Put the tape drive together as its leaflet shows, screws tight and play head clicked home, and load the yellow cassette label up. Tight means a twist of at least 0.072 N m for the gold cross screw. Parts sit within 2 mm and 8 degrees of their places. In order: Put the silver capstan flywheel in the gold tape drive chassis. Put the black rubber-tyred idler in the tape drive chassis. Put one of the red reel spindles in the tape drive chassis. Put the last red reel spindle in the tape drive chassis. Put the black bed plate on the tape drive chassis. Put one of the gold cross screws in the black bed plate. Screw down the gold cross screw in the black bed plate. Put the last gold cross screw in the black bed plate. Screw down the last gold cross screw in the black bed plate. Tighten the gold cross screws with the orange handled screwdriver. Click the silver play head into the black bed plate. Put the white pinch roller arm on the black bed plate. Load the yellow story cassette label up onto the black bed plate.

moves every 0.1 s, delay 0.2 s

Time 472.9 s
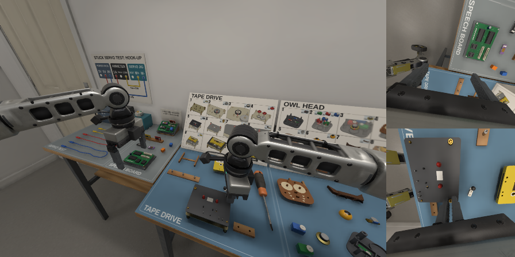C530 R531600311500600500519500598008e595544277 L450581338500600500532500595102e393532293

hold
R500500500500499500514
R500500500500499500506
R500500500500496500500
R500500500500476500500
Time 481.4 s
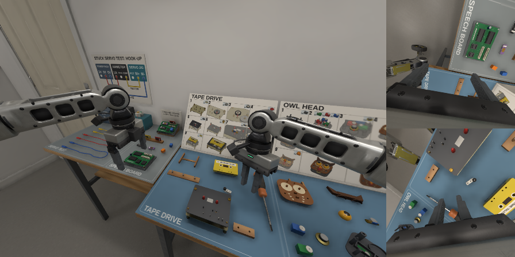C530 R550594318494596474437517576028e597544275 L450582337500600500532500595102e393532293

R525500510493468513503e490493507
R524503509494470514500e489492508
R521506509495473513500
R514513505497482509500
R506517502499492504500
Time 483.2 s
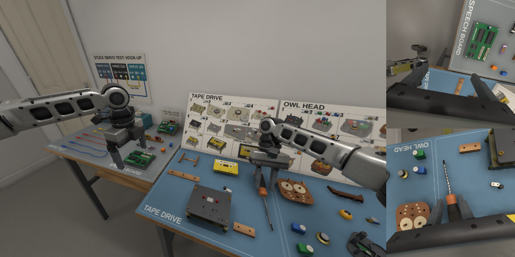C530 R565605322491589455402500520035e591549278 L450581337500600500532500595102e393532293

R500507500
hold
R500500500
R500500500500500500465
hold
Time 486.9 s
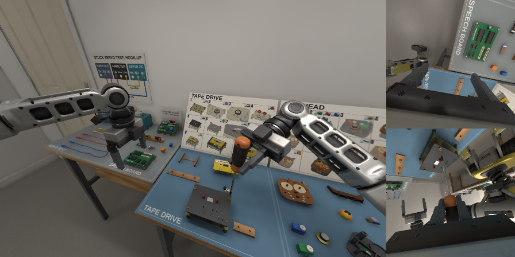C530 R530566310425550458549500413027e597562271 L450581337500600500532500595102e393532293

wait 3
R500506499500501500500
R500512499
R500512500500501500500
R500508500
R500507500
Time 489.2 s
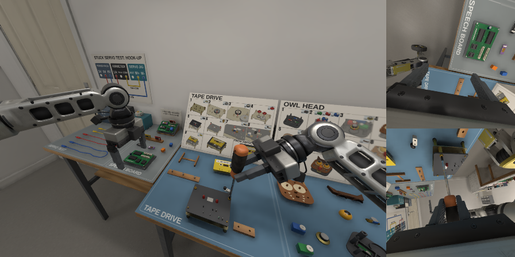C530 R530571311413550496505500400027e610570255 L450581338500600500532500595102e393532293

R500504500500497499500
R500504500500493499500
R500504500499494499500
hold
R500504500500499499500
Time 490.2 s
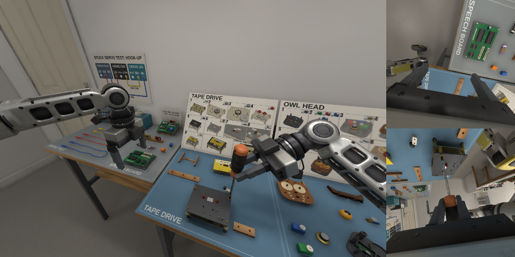C530 R529571311414550490511500401027e608569257 L450581337500600500532500595102e393532293

R458490515500507500500
R451494518500508500500
R453495518500509500500
R466501513500507501500e484496514
R480506507501504501500e491500506
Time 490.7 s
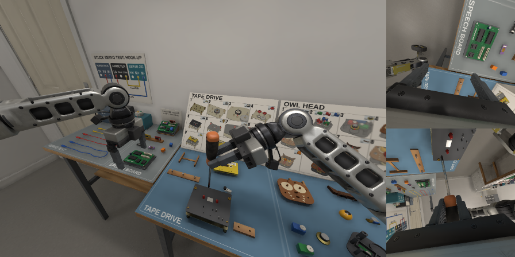C530 R508565318414551500499499400027e598567268 L450581337500600500532500595102e393532293

R492505503
hold
hold
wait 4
R501506500499499500500
R501511500499497500500
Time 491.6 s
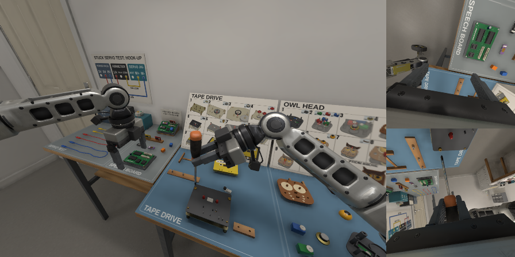C530 R503567320414550504496500400027e596567270 L450581337500600500532500595102e393532293

R500510500
R500507500
R500506500
R500505500
R501504500500500500500
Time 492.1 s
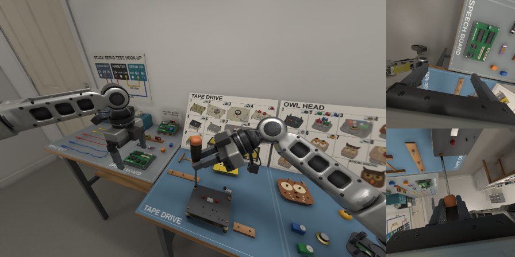C530 R503571320413550501498499400027e595570269 L450581337500600500532500595102e393532293

hold
R500504500500503499500
R500504501500507499500
R500504501500511499500
R500504501499514499500
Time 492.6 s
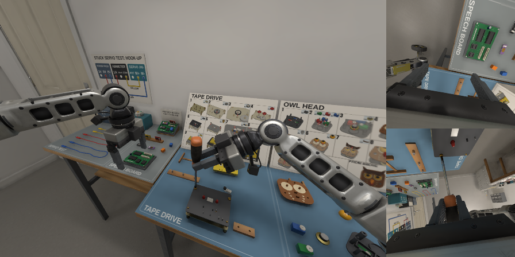C530 R503571320413550505494500400027e596570268 L450581338500600500532500595102e393532293

R500504501499515499500
R501504501499514499500
R501504501499513500500
R501504501499512500500
R500504501499509499500
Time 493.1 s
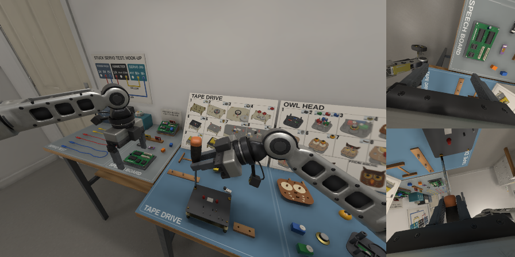C530 R503571321417549527469500405027e601571264 L450581338500600500532500595102e393532293

R500504501499506499500
hold
hold
R500504500499497500500
R500503500499493500500
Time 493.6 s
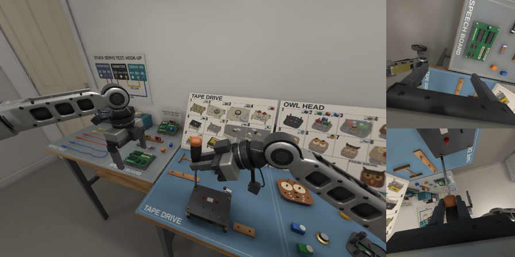C530 R503571321420550533462500408027e602571263 L450581338500600500532500595102e393532293

R500503500499494499500
hold
hold
R500493500
R502484501498501498500e502485507
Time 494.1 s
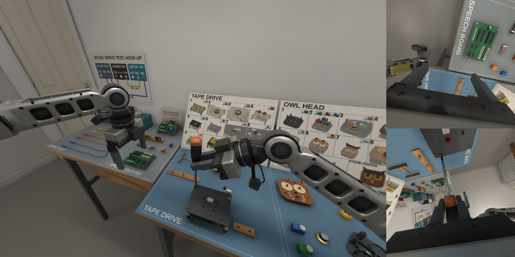C530 R503571321418550527468500405027e601570264 L450581338500600500532500595102e393532293

R509485504490504494500
R517497509481508490500
R522506511476511488500
R525511510475512487500
R527513508475513486500
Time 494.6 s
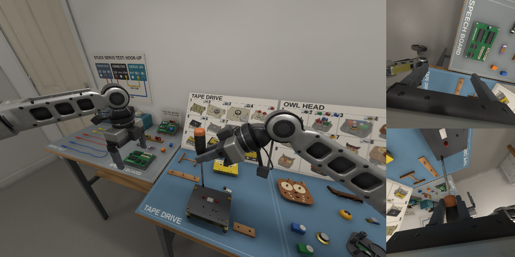C530 R510568324428566521457482412027e601559270 L450581337500600500532500595102e393532293

R529514506476514486500
R532517504476515486500
R534518502477515486500
R535518500478516485500
R536519499478517484500
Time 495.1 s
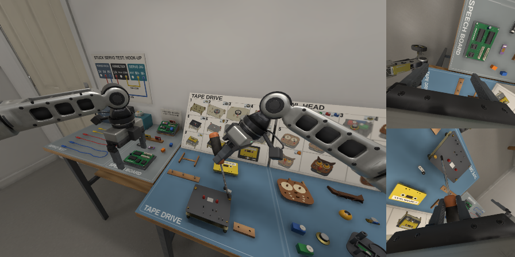C530 R526577327452588501429462441027e598550274 L450581337500600500532500595102e393532293

R538520498479518484500
R538520496480518484500e497493502
R538519495481518484500e497493502
R538519494482519483500
R538520493482520483500e496497502
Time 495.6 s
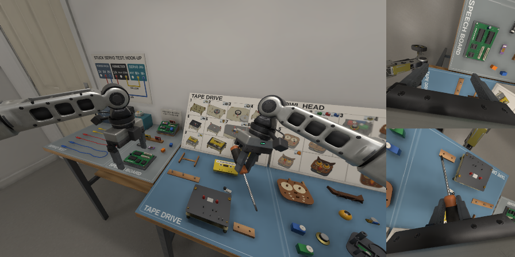C530 R547588325476594477405472484027e595546276 L450581338500600500532500595102e393532293

R536520493484519484500e495495504
R528522494488514487500e495500503
R519523496492510491500e495507502
R511524498495506495500e495510501
R505524499
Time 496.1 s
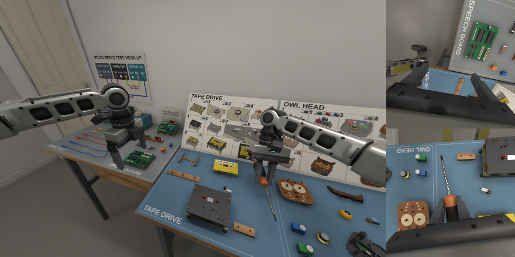C530 R564599322490590457402498518027e593546278 L450581337500600500532500595102e393532293

R501520500
R500515500500500500500
R500511500
R500507500
R500503500
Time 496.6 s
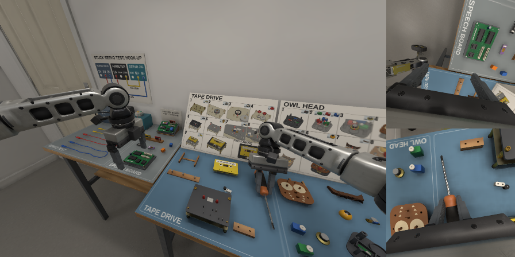C530 R565609322491589456402500520027e591551278 L450581337500600500532500595102e393532293

hold
hold
R500501500500500500515
R500501500500500500507
hold
hold
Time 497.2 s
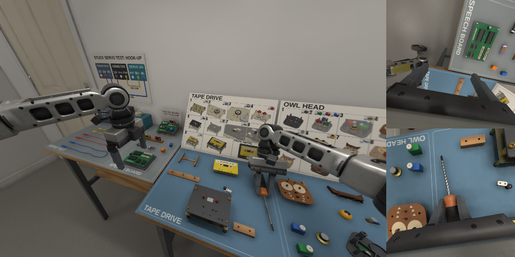C530 R565610322491589456402500520040e591551278 L450581337500600500532500595102e393532293

R500493500
R500482500
R502470500500499500500
R504464498500497501500e507476499
R516468494501491503503e514471495
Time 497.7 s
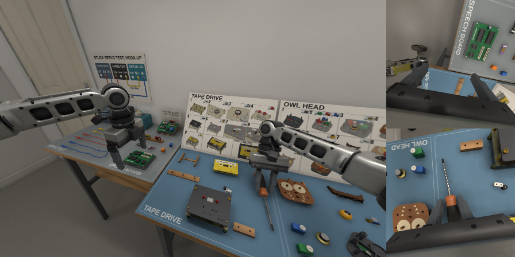C530 R565603322491589456402500519034e592548278 L450581337500600500532500595102e393532293

R533480489502481506500e523476488
R545491485503474507495e528486481
R549497484505471508500e531493477
R550500484506470508500
R550501484507470507500
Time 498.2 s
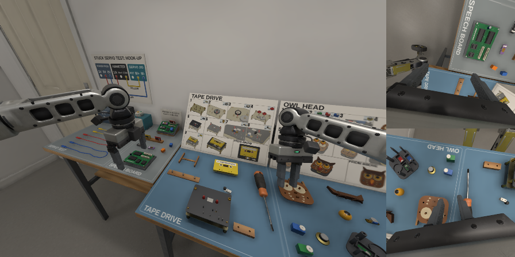C530 R583593316497591459402489483032e605538270 L450581337500600500532500595102e393532293

R550501484508470507497
R550501485509470507500
R550501486510470507500
R550500486511471506500e523497459
R549501486512471506500e520496459
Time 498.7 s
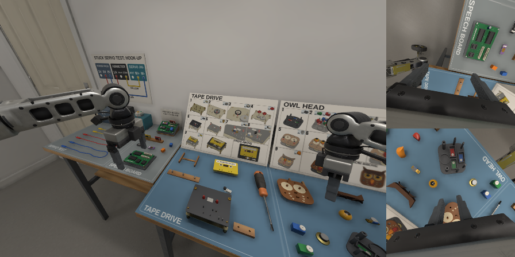C530 R611594308504597475429485431029e621537251 L450581337500600500532500595102e393532293

R548501486513471506500e517500459
R542505488512475505497
R532513491509482503500
R520518495506489501500
R509520498503495501500
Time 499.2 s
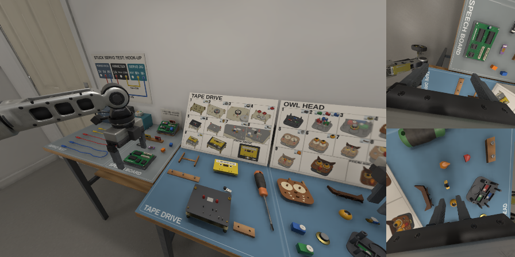C530 R634596301500600497470498405026e629538231 L450581338500600500532500595102e393532293

R502516499501498500500
R500508499
hold
R500500500
hold
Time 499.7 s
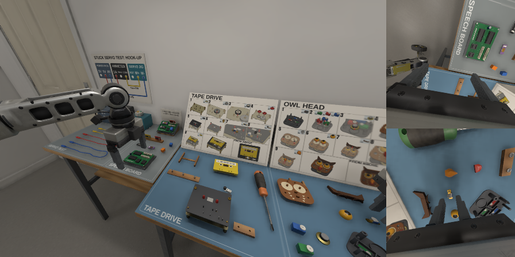C530 R637603301500600500475500403026e630540229 L450581337500600500532500595102e393532293

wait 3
R501508501500502500500
R502517501500503501500
R502519501
R501515501500501500500
R500509500
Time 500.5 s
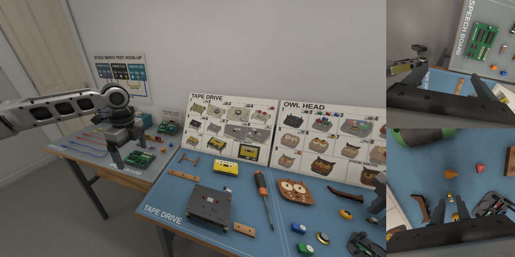C530 R637608301499600500472500404026e629542230 L450581337500600500532500595102e393532293

hold
hold
R500499500500500500474
hold
hold
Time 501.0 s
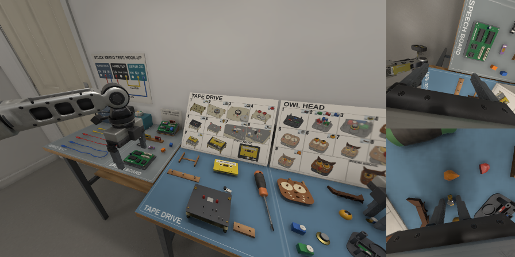C530 R637610301500600500471500404013e629543230 L450581337500600500532500595102e393532293

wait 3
R500487500
R499473500
R496463500
R489463500
R472473500e500490498
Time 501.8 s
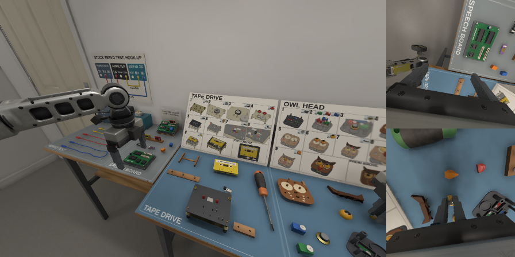C530 R637602301500600500471500404014e630540229 L450581337500600500532500595102e393532293

R456487500e500493500
R447495500e499497503
R445499500e498498508
R444500500499501501500
R444500500
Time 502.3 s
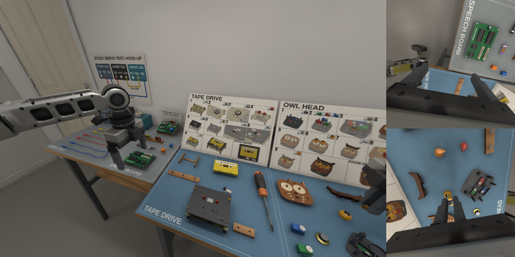C530 R617593301500600500471500404014e629537230 L450581337500600500532500595102e393532293

R444500500500501500500
R445500500
R445500500e490496526
R444500500
R444499500
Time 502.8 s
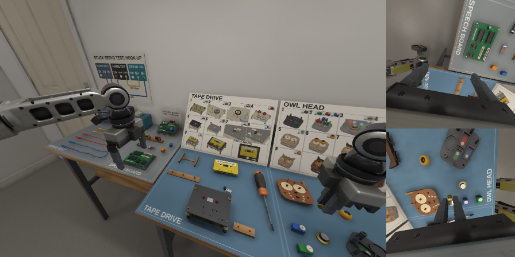C530 R586593301500600500470500405014e625537242 L450581337500600500532500595102e393532293

R445500500500501501500
R445500501
R444500500
R444500500e470497535
R445499500e465495534
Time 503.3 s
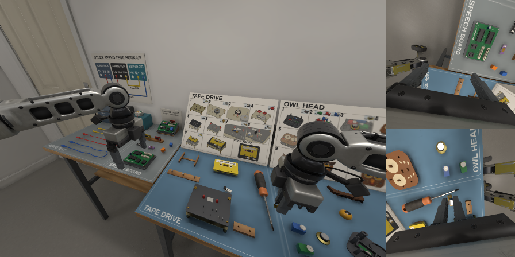C530 R556592301500600500469500405014e613536262 L450581338500600500532500595102e393532293

R445499500500501501500
R445500500
R445500500
R449501500
R465507500
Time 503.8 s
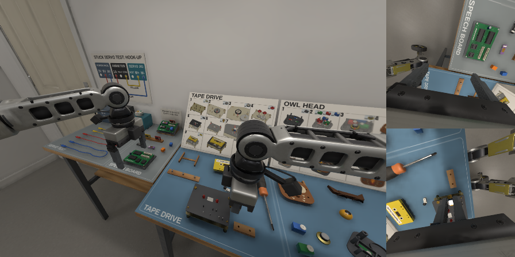C530 R525592300500600500468500405014e591535279 L450580337500600500532500595102e393532293

R483513501
R495510501
R500504500500501500500
hold
hold
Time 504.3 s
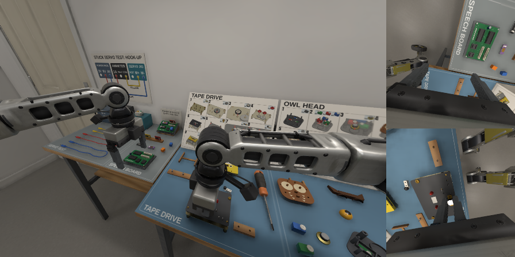C530 R512596300499600500468500405014e582537283 L450580337500600500532500595102e393532293

hold
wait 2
R500501500500499499500
R501503499
hold
hold
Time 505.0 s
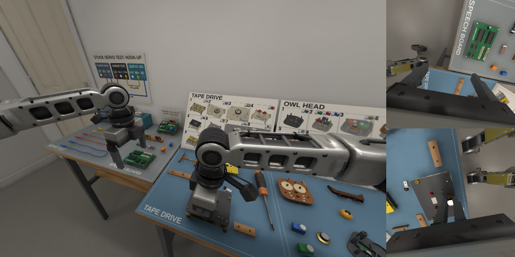C530 R513596300500600500468500405014e582537283 L450581337500600500532500595102e393532293

hold
R500502500
R500505500
R500507499
R501507499
R501508500
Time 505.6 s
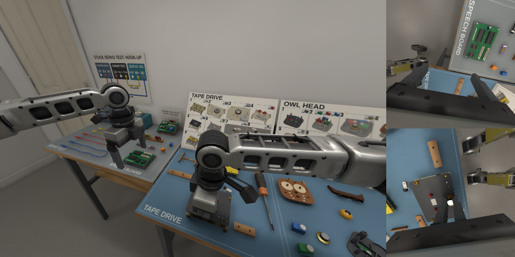C530 R513598300500600500468500405014e582538283 L450580337500600500532500595102e393532293

R501509500
hold
hold
hold
R501504500
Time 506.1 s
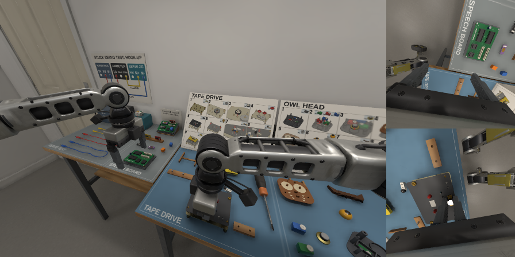C530 R513599300500600500468500405014e583539283 L450581337500600500532500595102e393532293

R501502500
R501500500
R501498500
hold
R500498500
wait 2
R500500500
R500501500
hold
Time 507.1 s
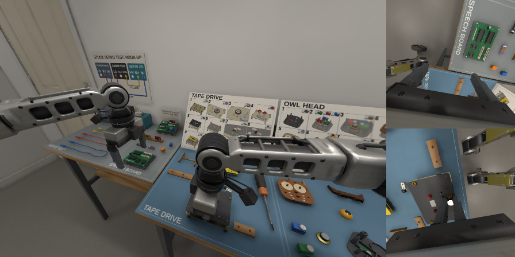C530 R513599300500600500468500405014e583539283 L450580337500600500532500595102e393532293

R500501500500500500515
R500500500500500500507e499496500
hold
R500500500
R500499500
